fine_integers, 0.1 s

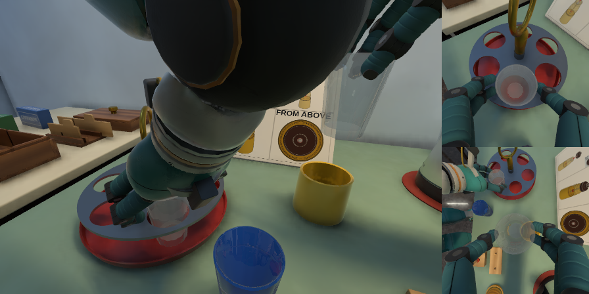R 419 -160 242, 11 39 -91, 96 -29 -1, 53, tips 0 -37 145, 12 34 146, -12 33 147. L 410 59 80, 55 33 -77, 50 -86 -1, 64, tips 0 42 146, 12 -40 147, -12 -39 147. Base. Head -2 24. Camera 196 -3 244, 91 -3 -41, -3 -100 0
41852,-15989,24188,-22916,-16899,-4831,5301,0,-3703,14546,1152,3365,14646,-1152,3252,14661,40975,5916,7977,-26970,-7276,-9723,6446,0,4222,14575,1151,-3981,14689,-1152,-3887,14684,0,0,0,-345,4189

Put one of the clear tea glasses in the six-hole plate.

41857,-15998,24229,-22917,-16900,-4835,3824,0,-2795,14389,1152,2574,14539,-1151,2569,14512,40979,5916,8003,-26971,-7279,-9723,6804,0,4296,14573,1151,-4212,14684,-1151,-4170,14678,-2,2,-1,-349,4189
